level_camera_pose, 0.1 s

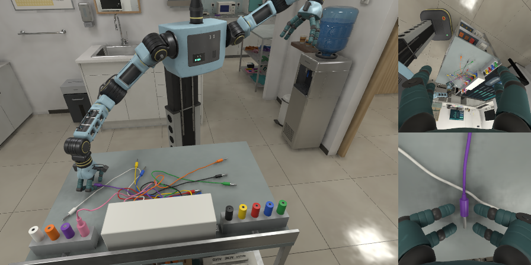R -455 734 653, 1 100 1, -10 1 -99, 26, tips 19 -21 110, 19 21 109, -19 21 109, -19 -21 109. L 408 208 975, -33 91 -23, 57 0 -82, 112, tips 19 66 131, 19 -66 131, -19 -66 131, -19 66 131. Base. Camera 734, 0 57 82, 100 1 0
R386684413501600501490501401026t500500500i500500500m500500500r500500500 L602552494467591477557500418112t500500500i500500500m500500500r500500500 B500500500

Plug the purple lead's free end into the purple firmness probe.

R388685413500600501490501401026i500500501
